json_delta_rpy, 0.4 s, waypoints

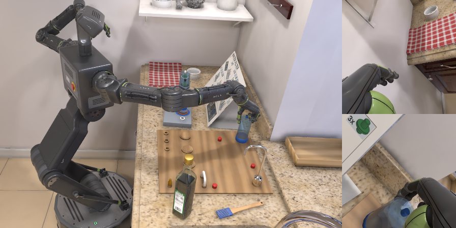R 589 -574 127, 0 1 -100, 96 -28 -1, 52, tips 15 13 124, 24 79 125, 6 80 125, -10 40 64, -21 39 58. L 260 403 251, 0 -1 -100, -100 0 0, 96, tips 15 12 123, 21 -106 124, 4 -106 125, -13 -107 122, -28 -104 102. Base. Camera -466 -1403 1022, 48 67 -57, 83 -55 7

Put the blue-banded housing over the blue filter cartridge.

{"right": {"position": {"x": -0.1, "y": 0.1, "z": 7.6}, "rotation": {"roll": 0.0, "pitch": 0.0, "yaw": 1.0}, "grip": 0.37, "thumb": {"thumb_x": 3.0, "thumb_y": 37.4, "thumb_z": -10.0}, "index": {"index_x": -1.9, "index_y": -19.1, "index_z": -4.0}, "middle": {"middle_x": -1.0, "middle_y": -19.0, "middle_z": -5.6}, "ring": {"ring_x": 0.0, "ring_y": 0.0, "ring_z": -4.3}, "little": {"little_x": 0.8, "little_y": 0.5, "little_z": -3.6}}, "left": {"position": {"x": 0.2, "y": 0.1, "z": -0.1}, "rotation": {"roll": -0.1, "pitch": 0.0, "yaw": 0.0}}, "base": {"forward": 0.1, "left": 0.0, "turn_left": 0.0}}
